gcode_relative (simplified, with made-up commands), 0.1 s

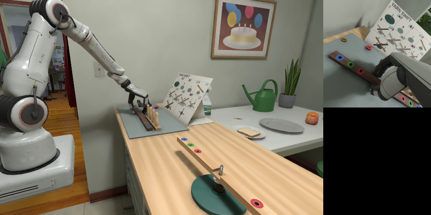R 572 342 32, 0 0 -100, 99 -12 0, 40, tips 21 35 176, 34 97 178, 9 97 178, -14 57 93, -30 55 84. Base. Camera 247 -666 367, 42 86 -28, 90 -43 1

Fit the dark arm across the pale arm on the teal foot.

G91 G1 X0.0 Y0.0 Z0.0 A0.0 B0.0 C0.0 S34.9
M100 (thumb) 0.1 0.9 0.0
M100 (index) 0.0 -1.8 0.0
M100 (middle) 0.0 -1.8 0.0
